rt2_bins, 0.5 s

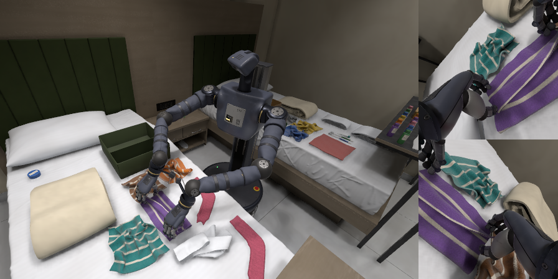R 677 -114 612, -9 -6 -99, 100 0 -9, 41, tips 15 19 124, 21 75 125, 4 75 125, -12 75 122, -28 77 109. L 708 99 613, -7 8 -99, -96 27 9, 41, tips 15 -19 125, 21 -75 125, 4 -75 126, -12 -74 121, -28 -76 109. Base. Camera 1055 478 1437, -68 -47 -56, -60 79 7

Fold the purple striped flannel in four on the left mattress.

0 136 127 135 130 123 128 148 128 128 128 128 128 128 128 128 128 128 128 128 128 128 128 136 127 135 127 123 128 146 128 128 128 128 128 128 128 128 128 128 128 128 128 128 128 128 128 128
